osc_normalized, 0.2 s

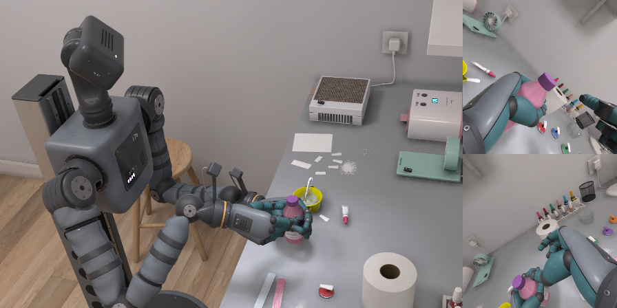R 503 -32 184, 50 77 -41, 84 -54 0, 26, tips 15 18 124, 15 75 125, 6 43 74, -10 40 66, -22 39 59. L 527 6 102, 66 -75 -7, -75 -66 -5, 0, tips 16 -40 120, 21 -54 122, 5 -44 120, -12 -53 122, -26 -60 108. Camera 768 -909 1041, -32 74 -60, 94 32 -11

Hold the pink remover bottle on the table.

[-0.056, 0.129, -0.047, 0.000, 0.000, 0.000, 0.45, 0.000, 0.000, 0.000, 0.000, 0.000, 0.000, 0.000, 0.000, 0.000, 0.000, 0.000, 0.000, 0.000, 0.000, 0.000, -0.003, -0.003, -0.123, 0.000, 0.000, 0.000, 1.00, 0.000, 0.000, 0.000, 0.000, 0.000, 0.000, 0.000, 0.000, 0.000, 0.000, 0.000, 0.000, 0.000, 0.000, 0.000]
